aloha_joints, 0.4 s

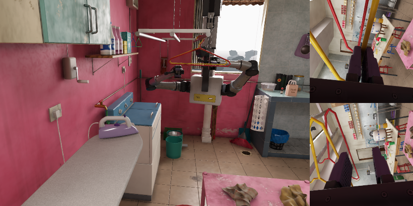R joints 96 44 -61 120 32 -71 152, 562 -152 486, 97 24 0, 0 0 -100, 37. L joints 134 27 -99 101 40 -87 -4, 583 116 564, 97 24 0, 0 0 -100, 6. Torso joints 241. Base. Camera 2154 280 683, -90 -35 -26, -36 93 1
[2.332, 0.469, -1.731, 1.768, 0.702, -1.511, -0.065, 0.07, 1.682, 0.765, -1.069, 2.087, 0.556, -1.232, 2.660, 0.40, 0.241, 0.000, 0.000, 0.000]

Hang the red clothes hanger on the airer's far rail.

[2.333, 0.468, -1.732, 1.766, 0.707, -1.511, -0.071, 0.40, 1.682, 0.765, -1.069, 2.086, 0.556, -1.232, 2.660, 0.40, 0.241, 0.000, 0.000, 0.000]
